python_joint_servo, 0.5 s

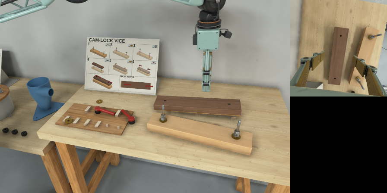R joints -32 72 35 -2 69 -147, 983 581 991, 7 0 -100, 0 -100 0, 122. Torso joints 242. Camera 975 -330 1490, -25 80 -55, 96 27 -4
arm.servo_j([-0.559, 1.262, 0.609, -0.041, 1.209, -2.569])
arm.gripper.move(0.122)
torso.move(0.242)

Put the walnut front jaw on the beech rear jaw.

arm.servo_j([-0.575, 1.252, 0.799, -0.046, 1.030, -2.545])
